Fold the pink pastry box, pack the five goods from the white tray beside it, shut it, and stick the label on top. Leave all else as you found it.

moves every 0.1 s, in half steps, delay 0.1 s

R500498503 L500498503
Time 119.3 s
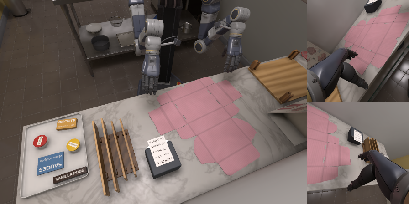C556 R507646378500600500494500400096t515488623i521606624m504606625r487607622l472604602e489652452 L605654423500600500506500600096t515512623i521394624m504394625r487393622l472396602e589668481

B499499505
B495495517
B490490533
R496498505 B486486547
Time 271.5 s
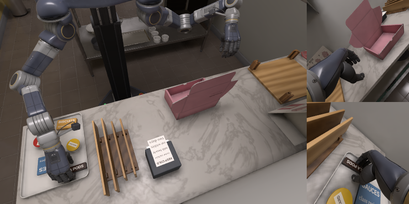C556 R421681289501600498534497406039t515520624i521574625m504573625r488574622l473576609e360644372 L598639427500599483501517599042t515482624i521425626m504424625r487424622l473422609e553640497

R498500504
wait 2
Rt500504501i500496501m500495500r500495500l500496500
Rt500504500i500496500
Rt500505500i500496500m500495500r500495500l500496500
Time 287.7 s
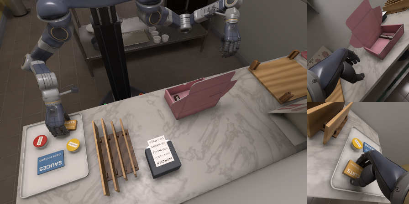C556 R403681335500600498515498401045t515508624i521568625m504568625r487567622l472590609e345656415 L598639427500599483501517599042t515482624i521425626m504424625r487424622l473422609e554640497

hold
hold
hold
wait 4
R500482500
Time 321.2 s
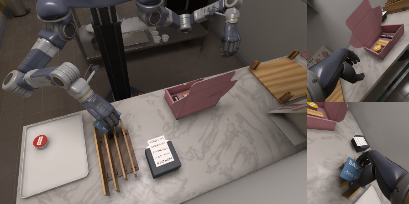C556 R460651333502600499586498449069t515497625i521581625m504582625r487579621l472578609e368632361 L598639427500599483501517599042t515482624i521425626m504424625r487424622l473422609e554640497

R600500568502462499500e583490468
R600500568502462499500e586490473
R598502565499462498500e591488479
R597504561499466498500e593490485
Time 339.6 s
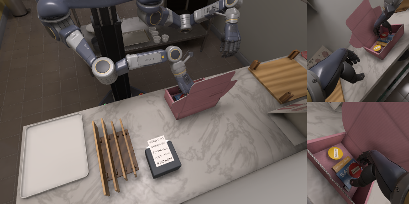C556 R549665376502600498567497426069t515504624i521588625m504589626r487589622l473589609e454623374 L598639427500599483501517599042t515482624i521425626m504424625r487424622l473422609e554640497

R435428495504498495500e453484452
R404446493506498491500e426498438
R384458489507498490500l500501500
R379464488507496490500
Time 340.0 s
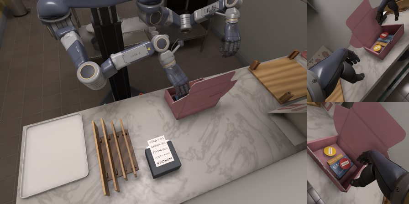C556 R533651375508600501567495426069t515504624i521588625m504589626r487589622l472591608e444621364 L598639427500599483501517599042t515482624i521425626m504424625r487424622l473422609e553640497

R378468481509496491500
R381472472509496491500e387524465
R385478459509496491500e375524474
R385484449509498491500e371532489
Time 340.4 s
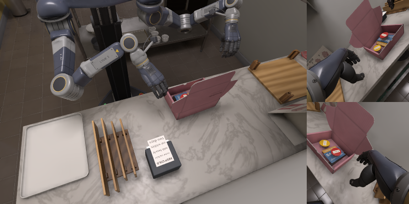C556 R508644370516599507569494428069t515504624i521588625m504589626r487589622l472591609e420627354 L598639427500599483501517599042t515482624i521425626m504424625r487424622l473422609e553640497

R388486443509498491500e373538505
R391488440509498491500e375538518
R391488440509498491500e380538532
R391486440506496491500e391538544
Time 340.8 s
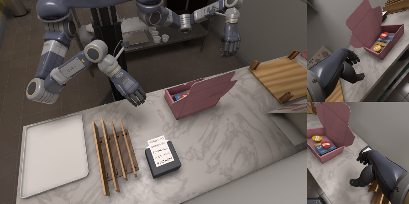C556 R485642357523597513570493428069t515504624i521588625m504589626r487589622l472591609e392634354 L598639427500599483501517599042t515482624i521425626m504424625r487424622l473422609e553640497

R391488440506496491500e403534550
R391488440509498491500
R416490454507498493500
R460494479
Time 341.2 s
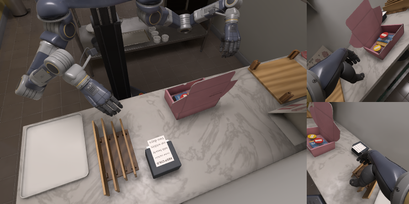C556 R462639344529594518570492429069t515504624i521588625m504589626r487589622l472591609e370642365 L598639427500599483501517599042t515482624i521425626m504424625r487424622l473422609e553640497

hold
R500500500
R498500501
B499503500
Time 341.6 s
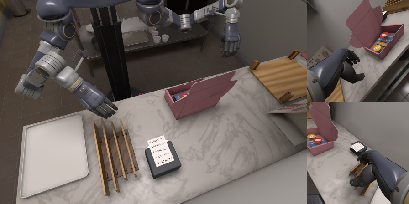C556 R460639343530594519571492430069t515504624i521588625m504589626r487589622l472591609e367644367 L598639427500599483501517599042t515482624i521425626m504424625r487424622l473422609e554640497

B496513500
B491527500
B486539499
B483548499
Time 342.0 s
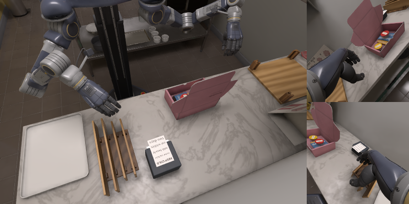C556 R464639347530593519571492430069t515504624i521588625m504589626r487589622l472591609e372643371 L603638431501599483501516599042t515482624i521425626m504424625r487424622l473422609e558640500

B481554500
B481556500
B482553500
B484547499
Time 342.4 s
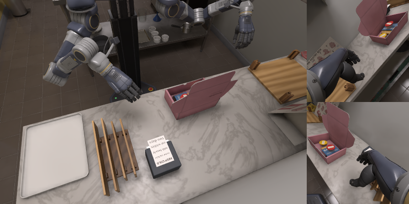C556 R485638364529594519571492430069t515504624i521588625m504589626r487589622l472591609e391643386 L624639448500599483501517599042t515482624i521425626m504424625r487424622l473422609e577640515

B487538499
B491526500
B496512500
hold
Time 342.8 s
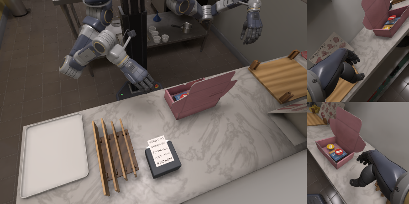C556 R498638374529594519571492430069t515504624i521588625m504589626r487589622l472591609e404644397 L637639457500599483501517598042t515482624i521425626m504424625r487424622l473422609e591640526

hold
hold
hold
hold
